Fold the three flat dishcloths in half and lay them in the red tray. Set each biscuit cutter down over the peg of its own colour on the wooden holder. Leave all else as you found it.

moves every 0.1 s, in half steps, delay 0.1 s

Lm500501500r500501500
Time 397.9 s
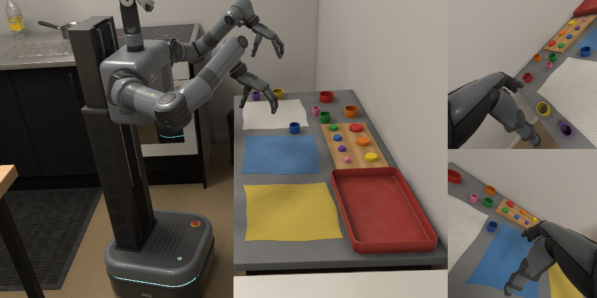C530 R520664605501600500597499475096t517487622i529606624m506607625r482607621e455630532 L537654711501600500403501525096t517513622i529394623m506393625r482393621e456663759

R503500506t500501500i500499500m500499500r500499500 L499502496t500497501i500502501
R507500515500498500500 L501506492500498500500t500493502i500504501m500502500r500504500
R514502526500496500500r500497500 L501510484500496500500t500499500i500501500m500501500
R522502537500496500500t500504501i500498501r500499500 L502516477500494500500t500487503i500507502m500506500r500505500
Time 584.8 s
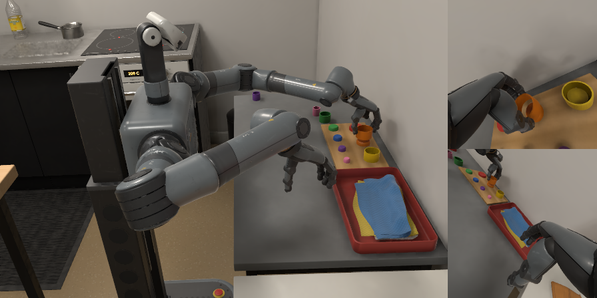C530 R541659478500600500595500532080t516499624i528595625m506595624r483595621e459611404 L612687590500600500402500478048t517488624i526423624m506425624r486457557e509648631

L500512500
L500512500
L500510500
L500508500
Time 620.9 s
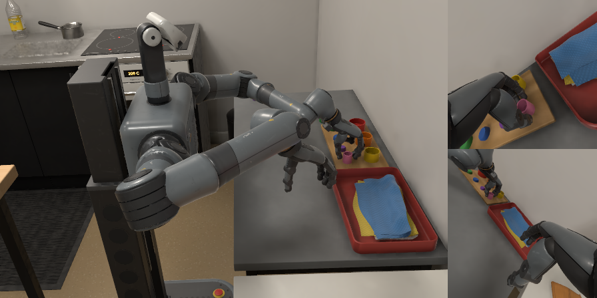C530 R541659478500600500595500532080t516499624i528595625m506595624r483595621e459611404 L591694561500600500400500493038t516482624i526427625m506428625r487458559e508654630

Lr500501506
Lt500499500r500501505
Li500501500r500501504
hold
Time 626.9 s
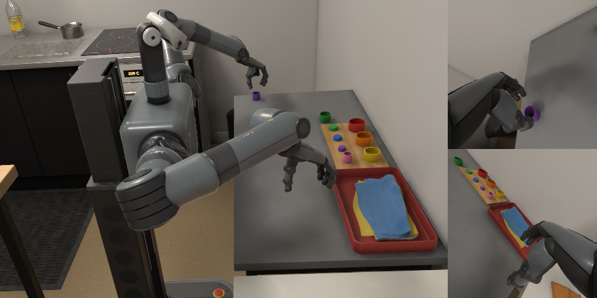C530 R541659478500600500595500532080t516499624i528595625m506595624r483595621e459611404 L525686704499600500413499451047t517485624i526422625m506421625r487460567e441599642

L497506507
hold
hold
hold
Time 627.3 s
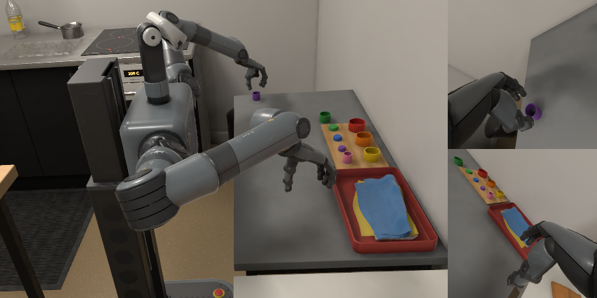C530 R541659478500600500595500532080t516499624i528595625m506595624r483595621e459611404 L525687705499600500413500451047t517485624i526422625m506421625r487460567e442600643

L500504500
L498512500500500498500
L498520500
L498524498
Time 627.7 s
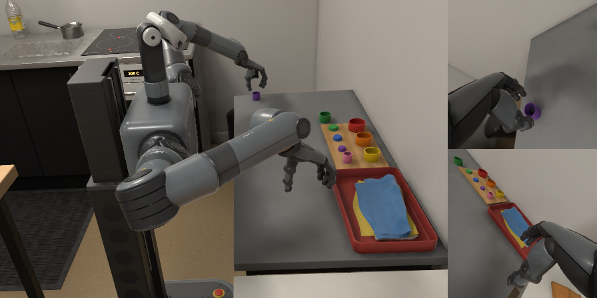C530 R541659478500600500595500532080t516499624i528595625m506595624r483595621e459611404 L524689706500600500413500451047t517485624i526422625m506421625r487460567e442600643

L498526500
L498524500500498500500
L500522500
L500520500
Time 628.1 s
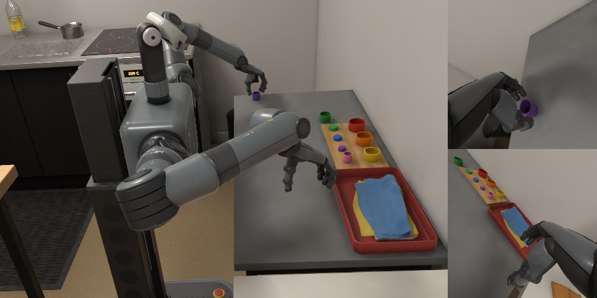C530 R541659478500600500595500532080t516499624i528595625m506595624r483595621e459611404 L524695705500600500413500450047t517485624i526422625m506421625r487460567e444601644

L500514500
L500508500
L500504500
hold
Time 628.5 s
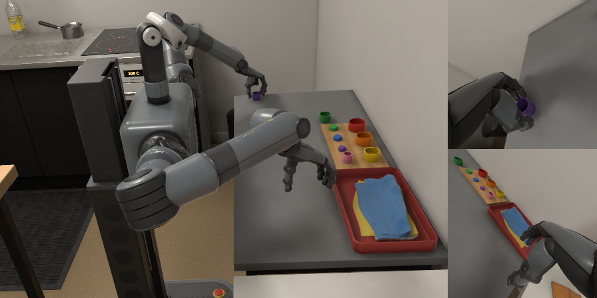C530 R541659478500600500595500532080t516499624i528595625m506595624r483595621e459611404 L524697706500600500413500450047t517485624i526422625m506421625r487460567e445602645

hold
Lt500497500i500504500m500503500
Lt500495500i499506500m500505500
Lt500495500i499506500m500505500
Lt500495500i499507500m500505500
Lt500496500i499507500m500505500
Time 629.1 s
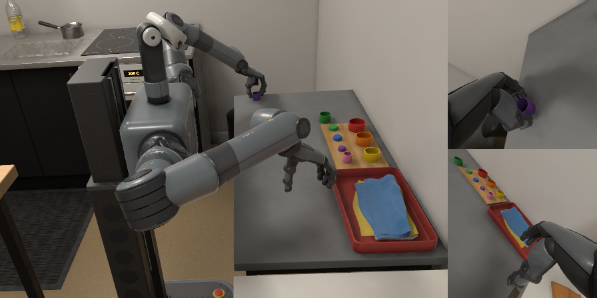C530 R541659478500600500595500532080t516499624i528595625m506595624r483595621e459611404 L524697706500600500413500450036t517480624i526429625m506427625r487460567e445602645

Lt500496500i499507500m500505500
Lt500499500m500505500
Lt500501500i500502499m500505500
Lm500505500
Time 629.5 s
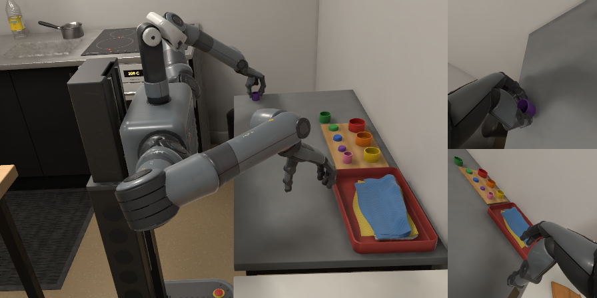C530 R541659478500600500595500532080t516499624i528595625m506595624r483595621e459611404 L524697706500600500413500450031t516481624i525433625m506433625r487460567e445602645

Lm500506500
Lt501494499i500504499m500501499
Lt501489498i500506499m500502498r500500498
Lr500500497
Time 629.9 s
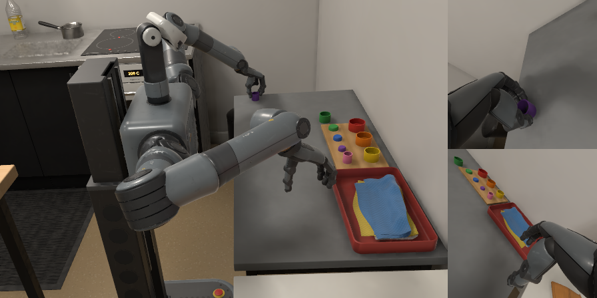C530 R541659478500600500595500532080t516499624i528595625m506595624r483595621e459611404 L524697706500600500413500450029t517480624i525434625m506434624r487460566e445602645

hold
Lm500503499r500500497
Lr500500497
hold
Lr500500497
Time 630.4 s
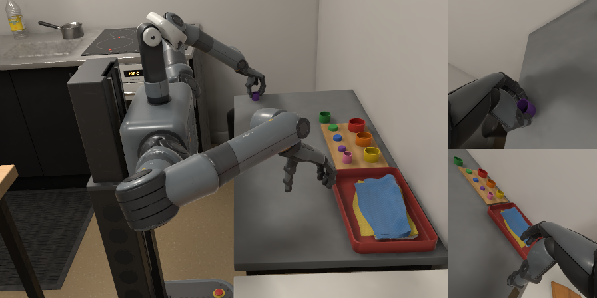C530 R541659478500600500595500532080t516499624i528595625m506595624r483595621e459611404 L524697706500600500413500450029t516479623i525434625m506434624r487460561e445602645

hold
hold
L500494500r500499498
L500488500
L500480500
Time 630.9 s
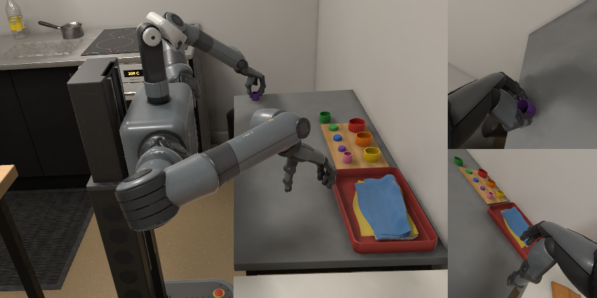C530 R541659478500600500595500532080t516499624i528595625m506595624r483595621e459611404 L524696706500600500413500450029t516479623i525434625m506434624r487459559e444602644

L500476498r500499499
L500472498500502500500
L502470498
L503462493
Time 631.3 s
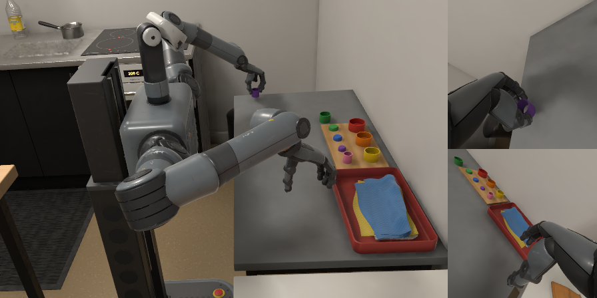C530 R541659478500600500595500532080t516499624i528595625m506595624r483595621e459611404 L524690705500600500413500451029t516479623i525434625m506434624r487458558e442600643

L508458485500502500500
L515456477
L517460469500502500500
L520472464500504500500
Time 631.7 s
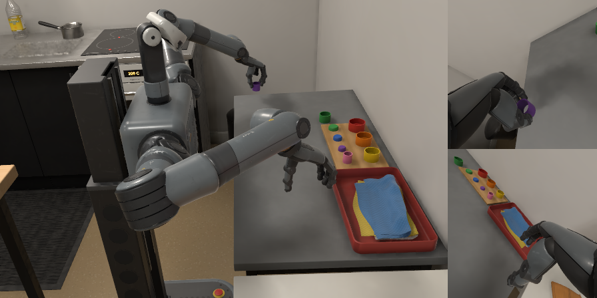C530 R541659478500600500595500532080t516499624i528595625m506595624r483595621e459611404 L527681701500600500412501452029t516479623i525434625m506434624r487458558e439597640

L522484462500506500500
L525490457500506500500
L526492451500506500500
L531494442500506500500
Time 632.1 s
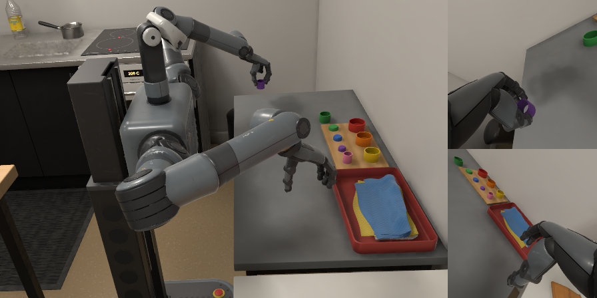C530 R541659478500600500595500532080t516499624i528595625m506595624r483595621e459611404 L532678691500600501410501456029t516479623i525434625m506434624r487458558e439595638

L535494440500506500500
L536494437500506500500
L538496433498506500500
L539496431498506500500
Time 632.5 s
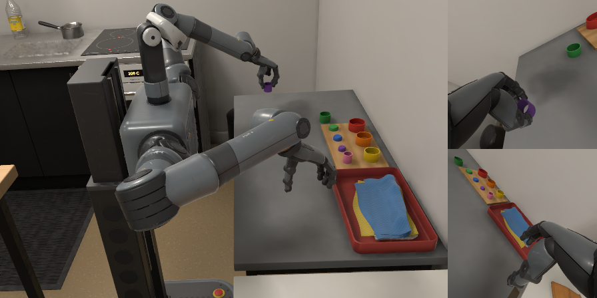C530 R541659478500600500595500532080t516499624i528595625m506595624r483595621e459611404 L538677679500600501409500459029t516479623i525434625m506434624r487458558e441592637

L539496431500508500500
L539498429500508500500i499507498r500499499
L541498428500506500500t500490498
L541498428500506498500m500504499
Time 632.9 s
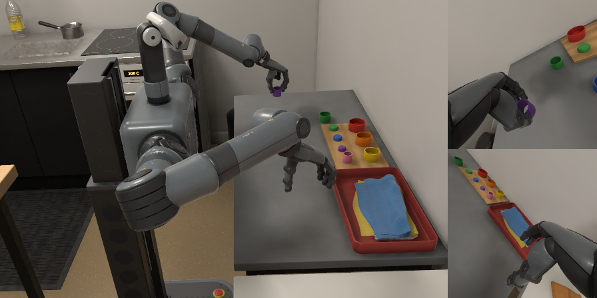C530 R541659478500600500595500532080t516499624i528595625m506595624r483595621e459611404 L548676662500600501407500464029t516479623i525434625m506434624r486457557e444592637

L539500429500506498500t501488498i499508498
L539500429500506500500
L539500431500508500500
L540500433500508500500
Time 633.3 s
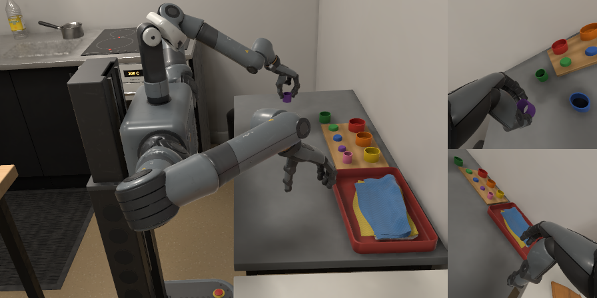C530 R541659478500600500595500532080t516499624i528595625m506595624r483595621e459611404 L555676648500600501405500468028t516479623i525435625m506434625r486457557e448595640

L538500433498506500500
L538500433498506498500
L538502433500508498500
L537502431500508500500
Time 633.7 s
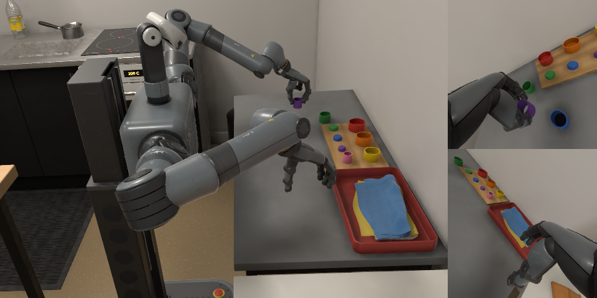C530 R541659478500600500595500532080t516499624i528595625m506595624r483595621e459611404 L563676633500600500404500473028t516479623i525435625m506434625r486457557e455603646

L539502431500508500500
L541504430500508500500
L539504431500506500500
L539504431500506500500
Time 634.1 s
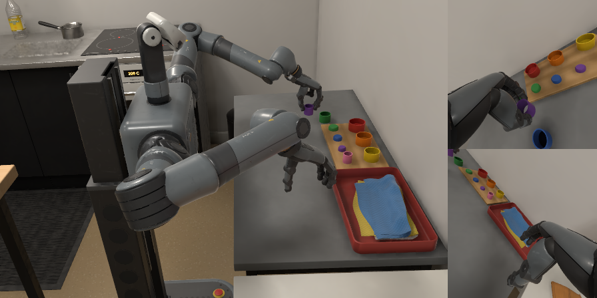C530 R541659478500600500595500532080t516499624i528595625m506595624r483595621e459611404 L571677618500600500402500478028t516479623i525435625m506434625r486457557e466621652

L539504431500508500500
L538506433500508500500
L534504438500506498500
L531506442500506498500
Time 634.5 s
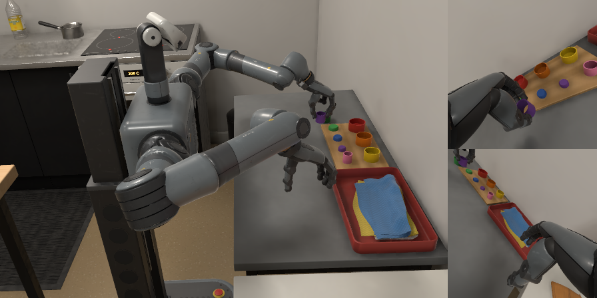C530 R541659478500600500595500532080t516499624i528595625m506595624r483595621e459611404 L579678603500600500401500483028t516479623i525435625m506434625r486457557e481637651

L530506446500506500500
L527506453500506500500
L523506458500506500500t503492499i499506498m500503499
L520506462
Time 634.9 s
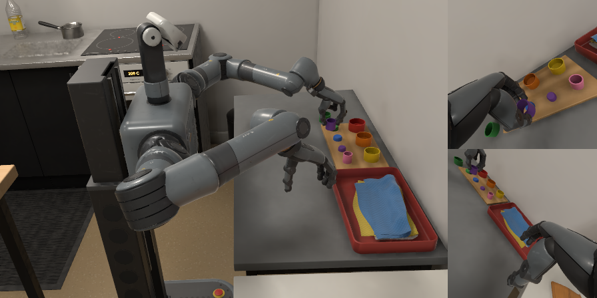C530 R541659478500600500595500532080t516499624i528595625m506595624r483595621e459611404 L586679591500600500401500488028t516479623i525435625m506434625r486457557e491644646

L517506467500504500500
L516510471t501491499
L514516475
L513520478500502498500
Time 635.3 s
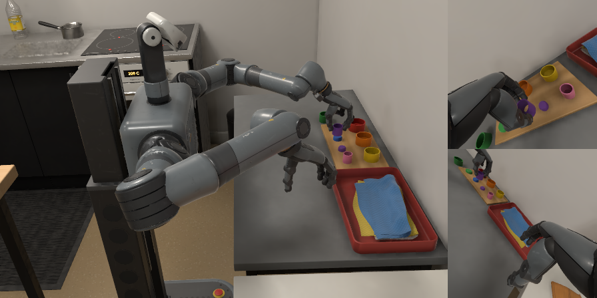C530 R541659478500600500595500532080t516499624i528595625m506595624r483595621e459611404 L589682584500600500400500490029t517480624i525435624m506434624r486457557e496647642

L509522482
L508522487
L506520487e511502492
L504518489e507502495
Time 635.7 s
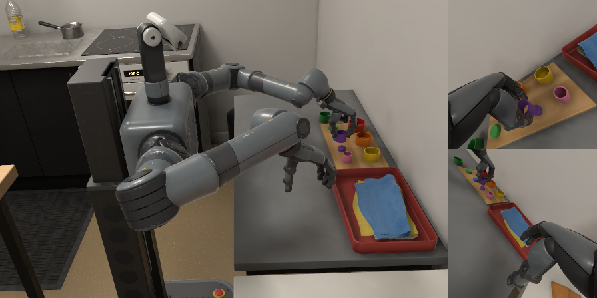C530 R541659478500600500595500532080t516499624i528595625m506595624r483595621e459611404 L591686581500600500400500491029t517480624i525435624m506434624r486457557e499650640

L505512493
hold
hold
hold
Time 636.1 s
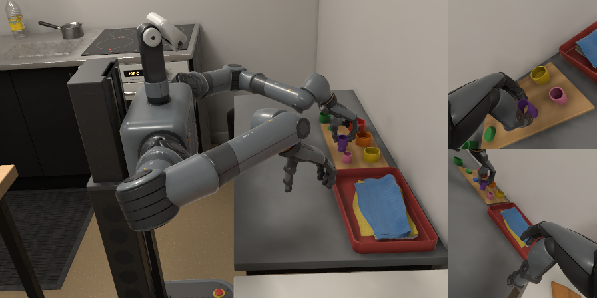C530 R541659478500600500595500532080t516499624i528595625m506595624r483595621e459611404 L592688580501600500400501491029t517480624i525435624m506434624r486457557e499651639

L500502500
L500506498t500491499m500502500
L500508498
L500508498
L500510500
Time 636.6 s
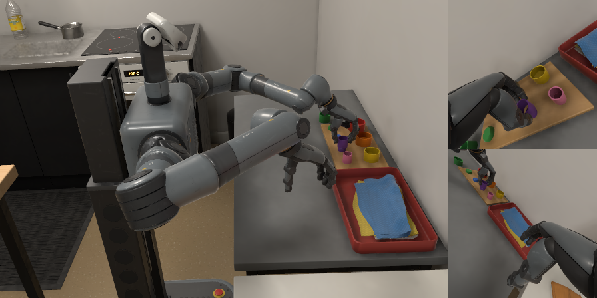C530 R541659478500600500595500532080t516499624i528595625m506595624r483595621e459611404 L592689579501600500400501491029t516480624i525435624m506434625r486457557e499651639

L500510500
L500510500
L500508500
L500508500
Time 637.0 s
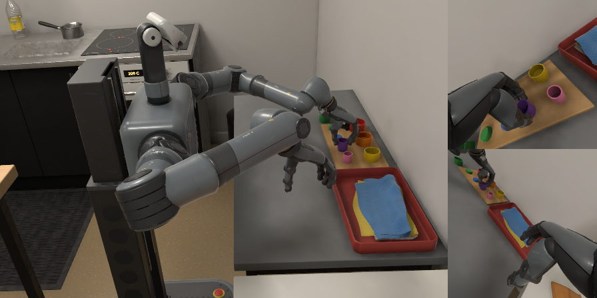C530 R541659478500600500595500532080t516499624i528595625m506595624r483595621e459611404 L592692579501600500400501491029t516480624i525435624m506434625r486457557e499652639

L500506500
L500506500
L500506500
hold
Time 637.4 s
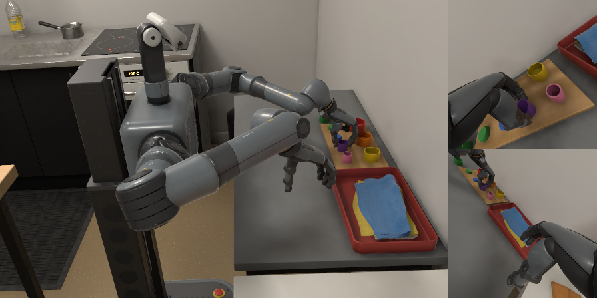C530 R541659478500600500595500532080t516499624i528595625m506595624r483595621e459611404 L592693579501600500400501491029t516480624i525435624m506434625r486457557e499653639

L500502500
L500504500
hold
L500504500
L500500500t501489498m500504499
hold
Lt502489498
Lm500503498
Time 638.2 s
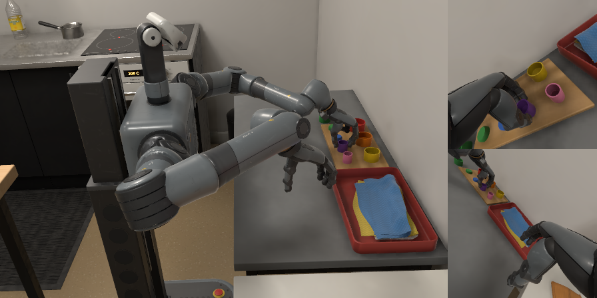C530 R541659478500600500595500532080t516499624i528595625m506595624r483595621e459611404 L592693579501600500400501491028t516479624i525435624m506434625r486457557e499653639

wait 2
Lt501494499i500504499m500502499
Lt500499500i500501500m500501500
Lt500501500i500499500m500499500
Lt500501500i500498500m500498500
Lt500502500i500498500m500497500
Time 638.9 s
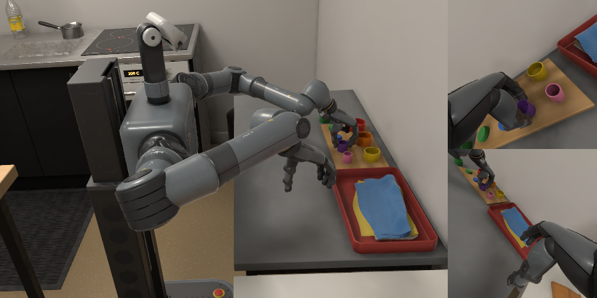C530 R541659478500600500595500532080t516499624i528595625m506595624r483595621e459611404 L592693579501600500400501491032t516481624i525433624m506432624r486457557e499653639

Lt500502500i500497500m500497500
Lt500506500i501491500m500491500r500501503
Lt501504500r500502506
Lt501501500r500503507
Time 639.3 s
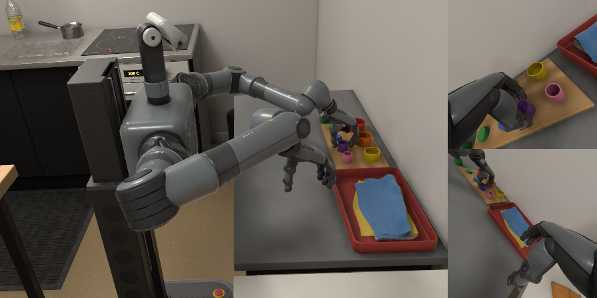C530 R541659478500600500595500532080t516499624i528595625m506595624r483595621e459611404 L592693579501600500400501491045t516486624i526425625m506424625r487459561e499653639

Lr500502506
Li500499500r500501504
Lt500499500r500500503
hold
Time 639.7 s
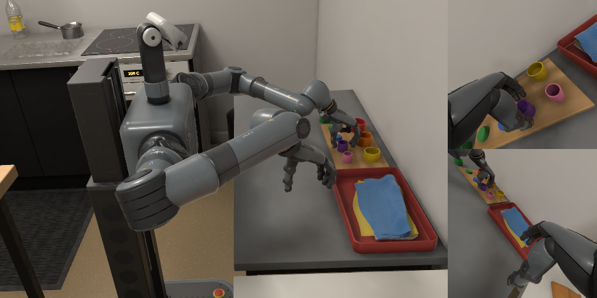C530 R541659478500600500595500532080t516499624i528595625m506595624r483595621e459611404 L592693579501600500400501491044t517484624i526423625m506423625r487460566e499653639

hold
L500494500
L500486500
L500478500500500502500
L500472500
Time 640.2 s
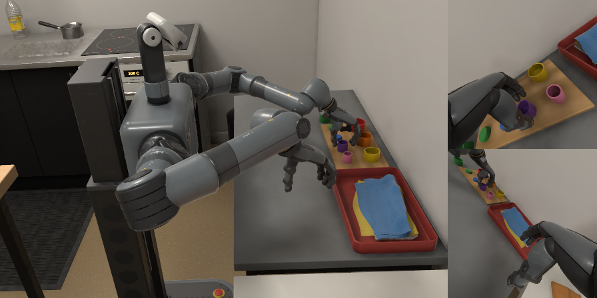C530 R541659478500600500595500532080t516499624i528595625m506595624r483595621e459611404 L592690579500600500400500491044t517484624i526423625m506423625r487460567e500652639

L500468500
L498464502
L490460512
L480460524i500499500m500499500
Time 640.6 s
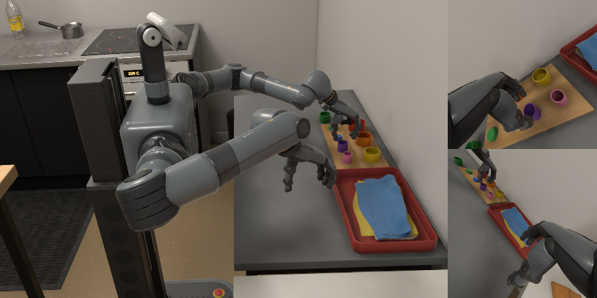C530 R541659478500600500595500532080t516499624i528595625m506595624r483595621e459611404 L591683580500600500400500491044t517484624i526423625m506423625r487460567e499649640

L471468533
L466478538t500502500i500498500m500498500
L464486542500498500500
L463490545t500503500i500498500m500498500
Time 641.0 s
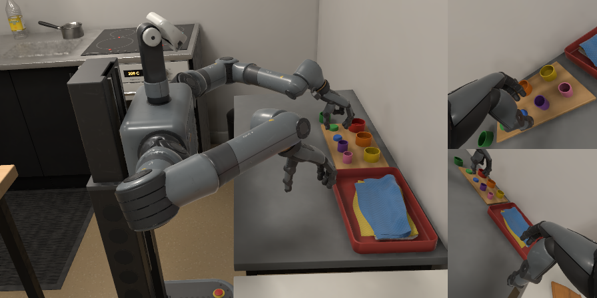C530 R541659478500600500595500532080t516499624i528595625m506595624r483595621e459611404 L583678590500600500401500490047t517485624i526422624m506421625r487460567e491644646

L463492547500496502500i500498500
L461494547t500502500i500498500m500498500
L461496547500498500500t500502500i500498500m500498500
L461498547500498500500e434438517
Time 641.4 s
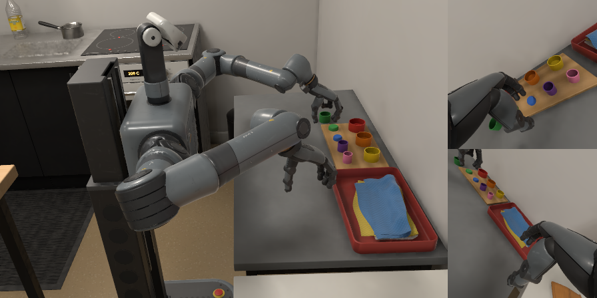C530 R541659478500600500595500532080t516499624i528595625m506595624r483595621e459611404 L576677599500600501401500488051t517487624i527420624m506419625r487460567e478636651

L461500547500496500500e438434508
L461502545e436430502
L461508545500496502500e440422494
L461512547
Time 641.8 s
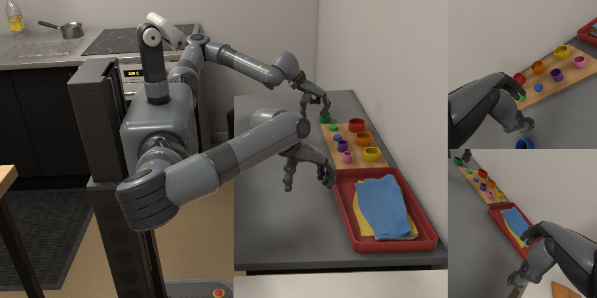C530 R541659478500600500595500532080t516499624i528595625m506595624r483595621e459611404 L568677609500600501401500486053t517488624i527419624m506419625r487460567e465620652

L463514545498496500500
L466516542
L470516537500498500500
L473518533
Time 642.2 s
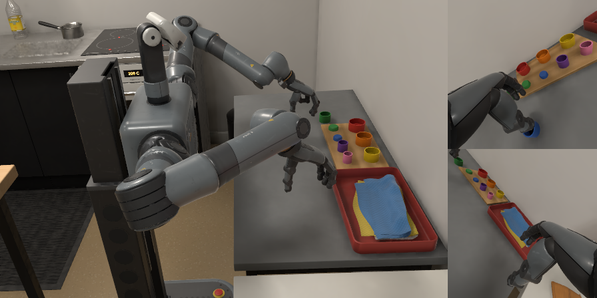C530 R541659478500600500595500532080t516499624i528595625m506595624r483595621e459611404 L560681619500600500401500484053t517488624i527419624m506419625r487460567e456604646

L476520528
L482522523
L485520519500498500500
L488518514
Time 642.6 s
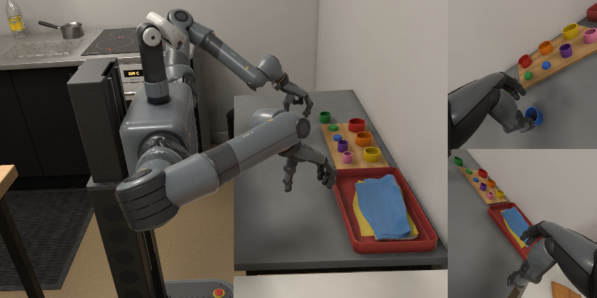C530 R541659478500600500595500532080t516499624i528595625m506595624r483595621e459611404 L556686624500600500401500483053t517488624i527419624m506419625r487460567e453599643

L492514511
L493510509
hold
hold
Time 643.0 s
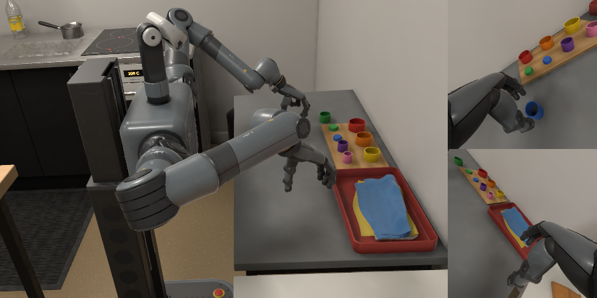C530 R541659478500600500595500532080t516499624i528595625m506595624r483595621e459611404 L555687625500600500401500483053t517488624i527419624m506419625r487460567e453598643

L500500500
hold
L500502500
L502506498
L502510498
L504518497
L503522495
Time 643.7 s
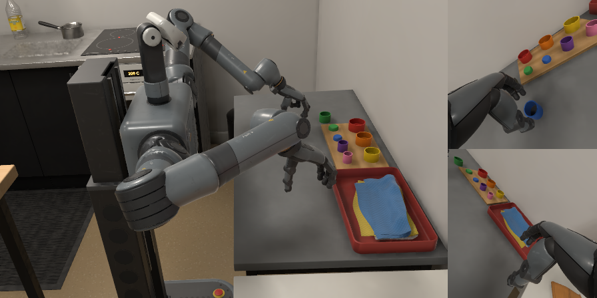C530 R541659478500600500595500532080t516499624i528595625m506595624r483595621e459611404 L556690625500600500401500483053t517488624i527419624m506419625r487460567e454600644

L502526498
L500526500
L500522500
L500518500
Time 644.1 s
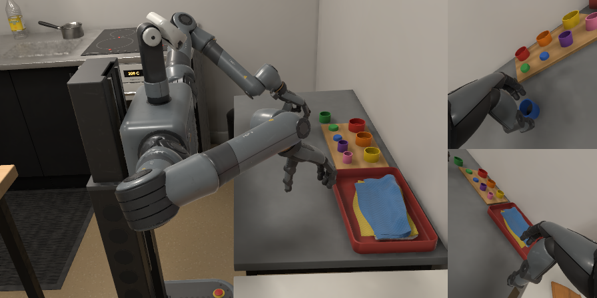C530 R541659478500600500595500532080t516499624i528595625m506595624r483595621e459611404 L556695624500600500401500483053t517488624i527419624m506419625r487460567e456604647

L500514500
L500510500
hold
hold
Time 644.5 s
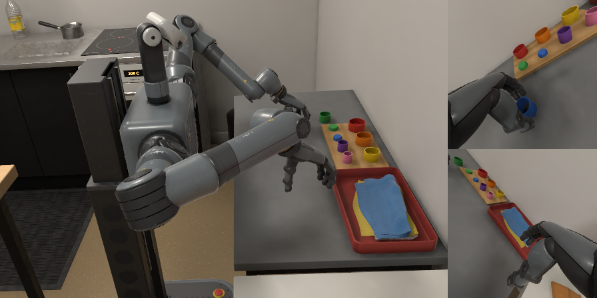C530 R541659478500600500595500532080t516499624i528595625m506595624r483595621e459611404 L556697624500600500401500483053t517488624i527419624m506419625r487460567e456606647

hold
Lt500495500i500505500m500505500
hold
Lt500495500m500505500
Lt500496500i500505500m500505500
